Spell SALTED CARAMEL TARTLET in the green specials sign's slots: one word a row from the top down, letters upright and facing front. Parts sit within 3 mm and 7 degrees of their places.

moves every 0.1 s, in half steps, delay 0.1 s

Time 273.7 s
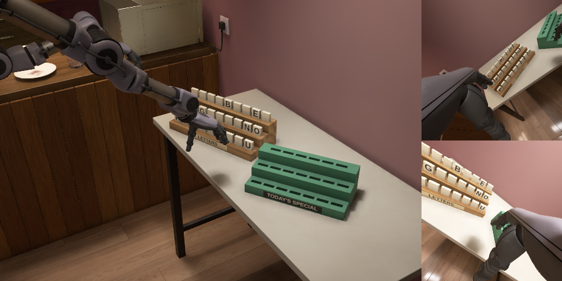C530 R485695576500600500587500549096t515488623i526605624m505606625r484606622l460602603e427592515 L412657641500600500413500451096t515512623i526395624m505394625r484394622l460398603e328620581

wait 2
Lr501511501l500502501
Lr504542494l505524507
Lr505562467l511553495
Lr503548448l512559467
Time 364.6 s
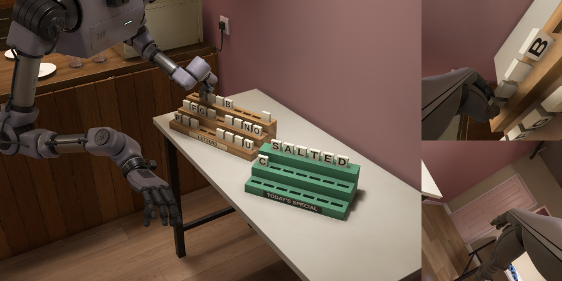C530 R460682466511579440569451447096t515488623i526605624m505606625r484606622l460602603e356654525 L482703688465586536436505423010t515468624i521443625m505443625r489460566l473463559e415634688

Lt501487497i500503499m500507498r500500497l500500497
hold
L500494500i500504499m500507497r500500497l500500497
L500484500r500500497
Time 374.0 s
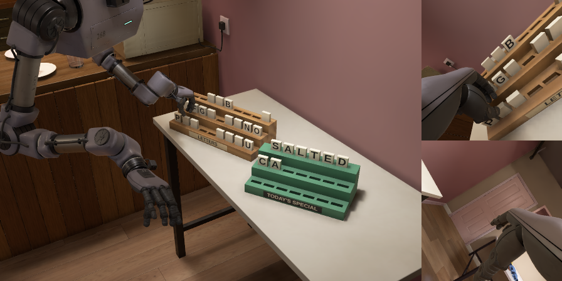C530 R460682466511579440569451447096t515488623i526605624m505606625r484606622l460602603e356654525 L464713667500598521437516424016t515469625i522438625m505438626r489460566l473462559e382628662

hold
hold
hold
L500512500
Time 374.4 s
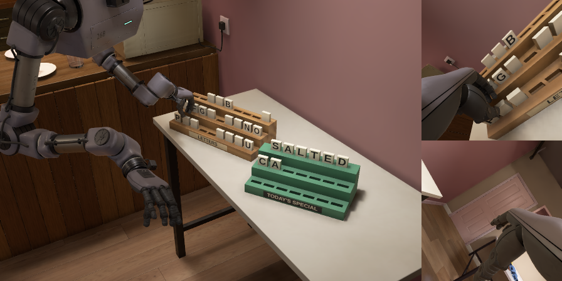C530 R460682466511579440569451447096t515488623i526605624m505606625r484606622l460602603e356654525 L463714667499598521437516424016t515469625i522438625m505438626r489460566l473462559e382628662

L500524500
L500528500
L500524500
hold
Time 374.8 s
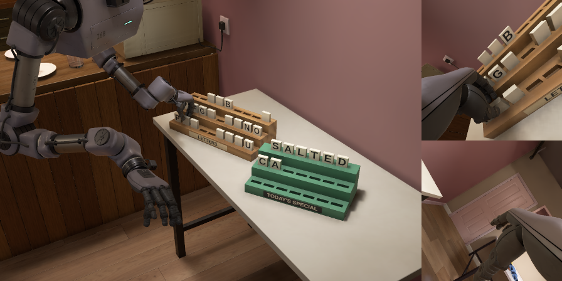C530 R460682466511579440569451447096t515488623i526605624m505606625r484606622l460602603e356654525 L463718667499598521437516424016t515469625i522438625m505438626r489460566l473462559e384631662

L500506500
L500502500
hold
Lt500497500i500502500m500501500
Lt500494500i500505500m500504500
Lt500494500
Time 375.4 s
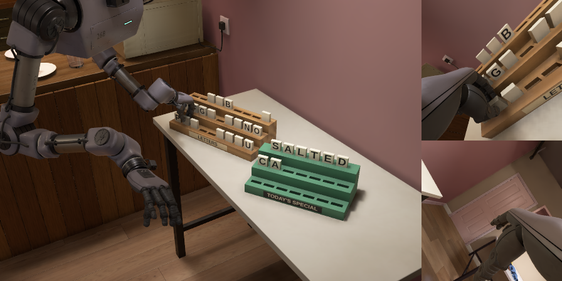C530 R460683466511579440569451447096t515488623i526605624m505606625r484606622l460602603e356654525 L463719667499598521437516424011t515466625i522440625m505439625r489460566l473462559e384631662

Lt500494500i500505500m500505500
Lt501496498i500502499m500501499
L498502499t501492497i500503498m500502498r500500499l500500499
Lt502488496i500505498m500504498r500500497l500500497
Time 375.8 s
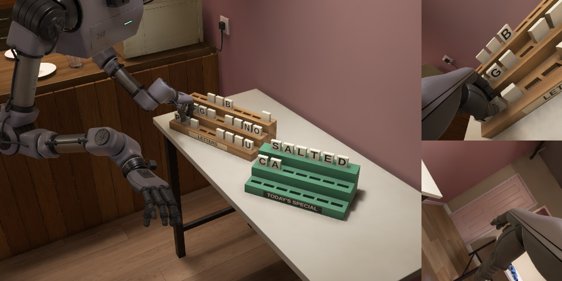C530 R460682466511579440569451447096t515488623i526605624m505606625r484606622l460602603e356654525 L463719667499598521437516424009t514465625i521441625m505441625r489460566l473462559e384631662

hold
L500498500r500500497l500500498
L500488500r500500497l500500498
L500474500t501490497r500500497l500500498
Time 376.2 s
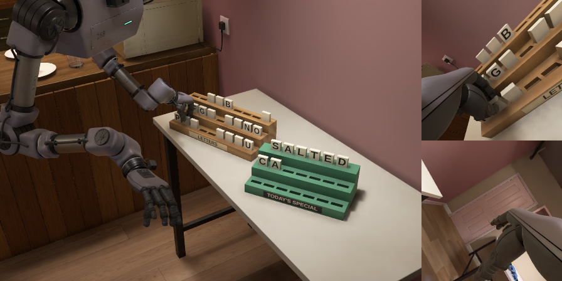C530 R460682466511579440569451447096t515488623i526605624m505606625r484606622l460602603e356654525 L463718667499598521437516424008t515464624i521441625m505441625r489460562l473462556e384630662

L501456498500502500500
L505436493500506500500m500505498r500499497l500499498
L514422482500516500500
L527418468499526502500
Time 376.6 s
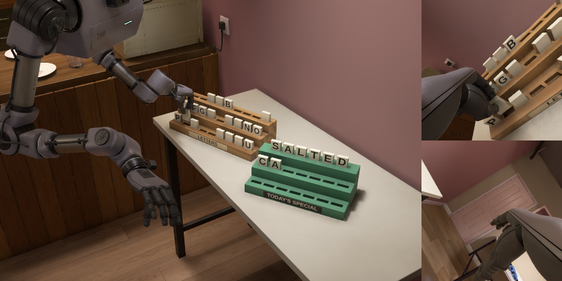C530 R460682466511579440569451447096t515488623i526605624m505606625r484606622l460602603e356654525 L464706665500598521433515427008t515464624i521441625m505441625r488459558l473461553e379625662

L544416449498542504500r500499498l500499498
L557424433497556503500
L570434417498572504500
L576452409498578504500
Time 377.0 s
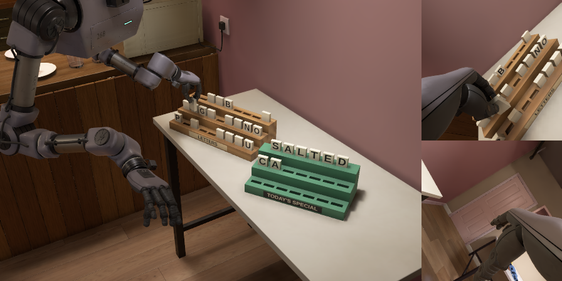C530 R460682466511579440569451448096t515488623i526605624m505606625r484606622l460602603e356654525 L475691653505598519411512457008t515464624i521441625m505441625r488458556l472460551e376624656

L584472399500584504500
L588490396501588503500
L589498393502590501500
L588500396504588500500
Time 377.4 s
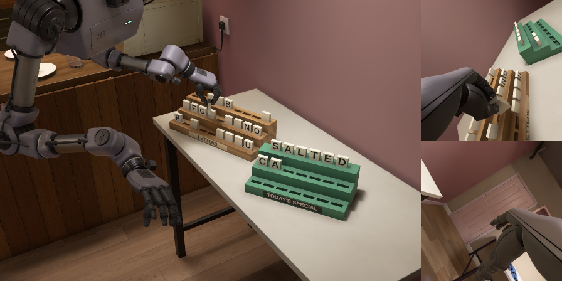C530 R460682466511579440569451448096t515488623i526605624m505606625r484606622l460602603e356654525 L493687632512598515402510516008t515464624i521441625m505441625r488458556l472460551e385637650

L589500393506592501500
L589502393508592501500
L589502393511592500500
L589502393512590498500
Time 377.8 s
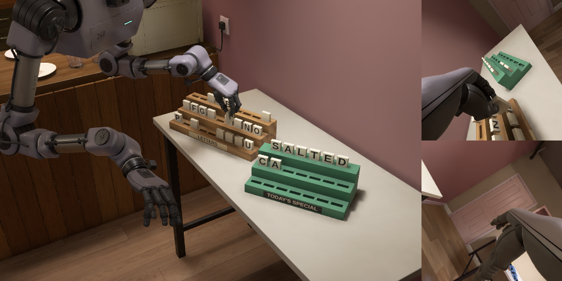C530 R460682466511579440569451448096t515488623i526605624m505606625r484606622l460602603e356654525 L511687610521597511430507571008t515464624i521441625m505441625r488458556l472460551e410653648

L590502391514590497500
L589502393516590498500
L589502394519588497500
L590502397519586495500
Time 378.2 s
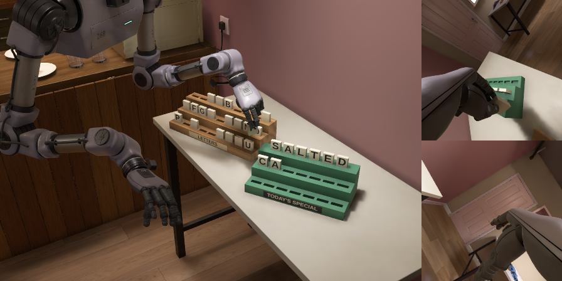C530 R460682466511579440569451448096t515488623i526605624m505606625r484606622l460602603e356654526 L529687588529595507486497599008t515464624i521441625m505441625r488458556l472460551e442660635

L584508399519582495500
L578518405519576495500
L563536423518562494500
L549550442513548495500
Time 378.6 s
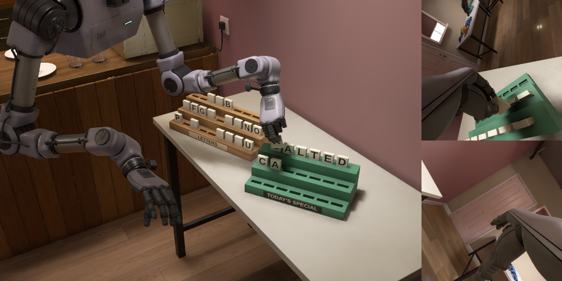C530 R460682466511579439569450448096t515488623i526605624m505606625r484606622l460602603e356654526 L546691569535594503537483591008t515464624i521441625m505441625r488458556l472460551e467655615

L528556466509532495500
L514554482505518498500
L506546492
L503532497
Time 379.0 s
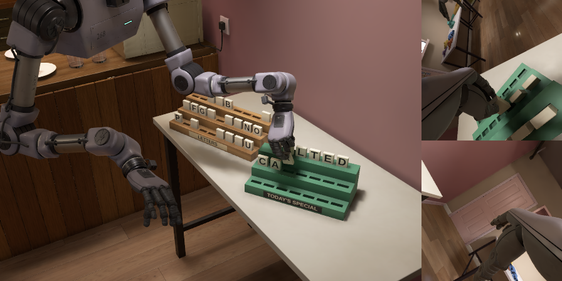C530 R460682466511579440569451448096t515488623i526605624m505606625r484606622l460602603e356654525 L550702564537593501551479583008t515464624i521441625m505441625r488458556l472460551e473651609

L500520500
L499512502
hold
hold
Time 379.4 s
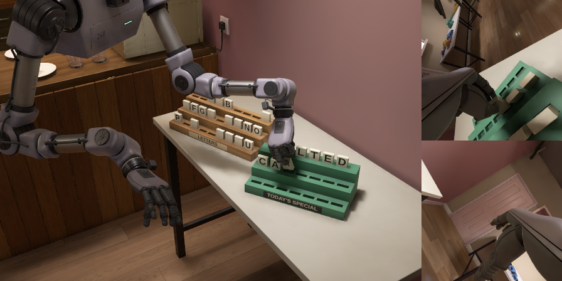C530 R460682466511579440569451447096t515488623i526605624m505606625r484606622l460602603e356654525 L550704564537593501551479583008t515464624i521441625m505441625r488458556l472460551e473651609

hold
L500500500
L500502500
L502508501497502501500
L502512501495502502500
L500510500496502500500
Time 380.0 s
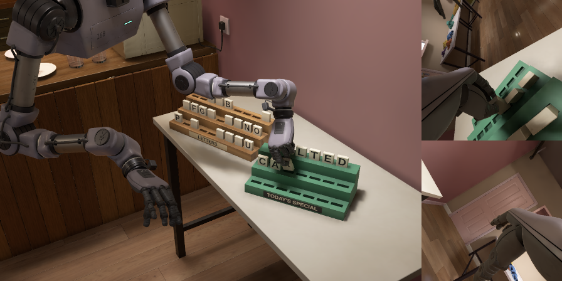C530 R460682466511579440569451447096t515488623i526605624m505606625r484606622l460602603e356654525 L550706564536593499552481583008t515464624i521441625m505441625r488458556l472460551e474651610

L496506500497500501500
L494504499497500503500
L497504501497500507500
L508508506492498518500
